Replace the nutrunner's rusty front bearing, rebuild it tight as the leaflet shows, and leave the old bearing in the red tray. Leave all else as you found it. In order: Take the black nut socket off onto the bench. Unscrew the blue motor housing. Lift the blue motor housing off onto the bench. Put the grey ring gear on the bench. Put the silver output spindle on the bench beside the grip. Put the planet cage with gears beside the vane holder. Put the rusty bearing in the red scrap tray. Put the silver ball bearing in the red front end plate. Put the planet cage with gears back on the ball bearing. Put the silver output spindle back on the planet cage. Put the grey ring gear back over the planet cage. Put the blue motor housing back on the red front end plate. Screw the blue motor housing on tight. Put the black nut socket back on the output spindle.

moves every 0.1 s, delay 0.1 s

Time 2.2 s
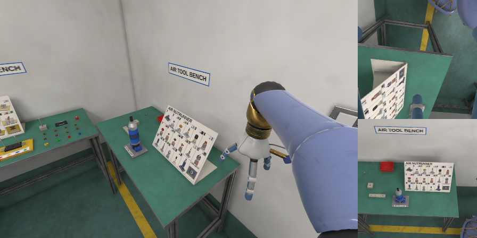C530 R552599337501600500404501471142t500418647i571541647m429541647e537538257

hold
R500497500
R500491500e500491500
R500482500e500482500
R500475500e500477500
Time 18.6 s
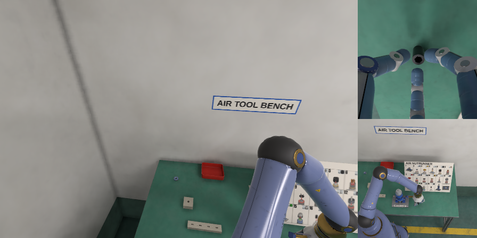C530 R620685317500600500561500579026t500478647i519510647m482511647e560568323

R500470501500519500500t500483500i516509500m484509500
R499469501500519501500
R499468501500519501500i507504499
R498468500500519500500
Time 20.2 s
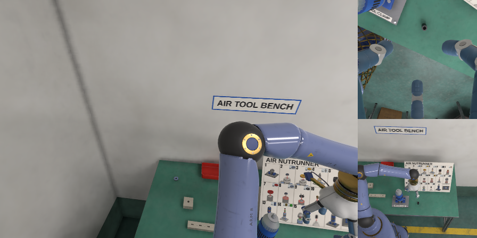C530 R612633319500600501598500480072t500456647i538522646m462522647e532555319

R476483507500519500500
R472491509500519501500
R468497510500519501500
R468501509500519501500
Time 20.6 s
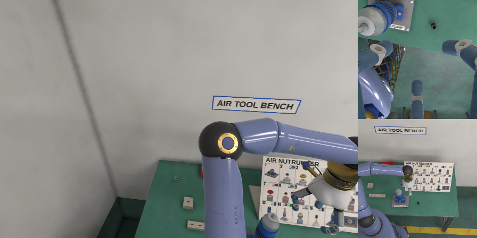C530 R603626322500600501589500454072t500456647i538522646m462522647e521556320

R470504507499519501500
R471508506499519501500e472518511
R472512506500519500500e473520512
R477519506500519500500
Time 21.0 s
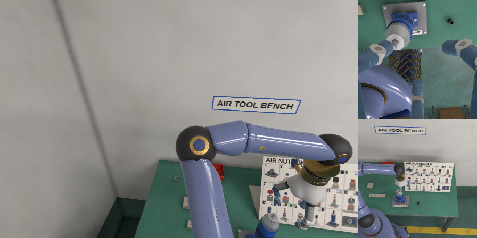C530 R591627325500600501575500434072t500456647i538522646m462522647e508562323

R483525506500519501500
R490529505500519501500
R496530503500519500500
R499530501500519500500
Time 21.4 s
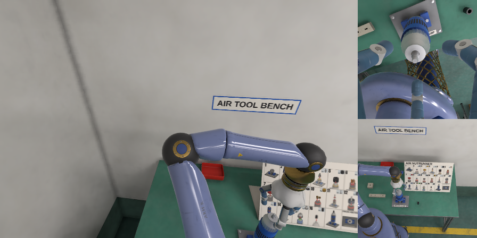C530 R582637328500600501551501414072t500456647i538522646m462522647e501570329

R500528500500519500500
R500525500500519500500e501519513
R499522500501519500500e501519512
R499518500501519500500
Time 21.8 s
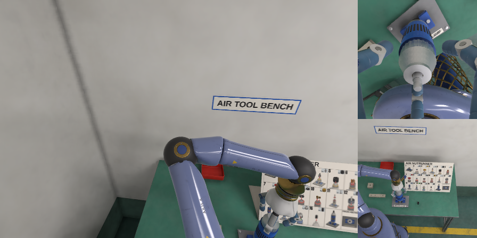C530 R582649328500600500525500403072t500456647i538522646m462522647e501578334

R499514499500519500500
R500510500500519500500
R500506500500519500500
R500504500500519500500
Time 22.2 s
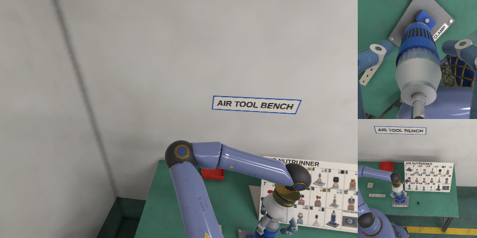C530 R582656328500600501497501400072t500456647i538522646m462522647e501584338

R500503499500518500500
R500502499500512500500
hold
hold
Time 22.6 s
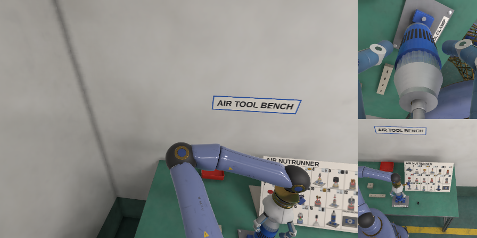C530 R582657327500600501474501404072t500456647i538522646m462522647e501587340

hold
Rt500506499i495498500m505497500
R500499500t500512499i490495500m510494500
R500499500500499500500t500513500i490494500m511494500e499502501
R500499500500498500500t500510500i490494500m510494500e499502501
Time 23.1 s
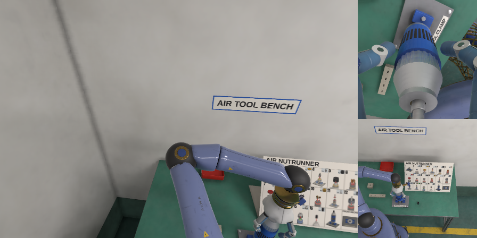C530 R582657327500600501473501404062t500462646i535520646m466520647e501587340

R500500500500496500500t500501500i499500500m502499500
R501501499500491500500t500510496i488493495m514492494
R501501499500473500500t500520492i476485489m526486488
R501500500500454500500t500527488i469480483m535482481e501480490
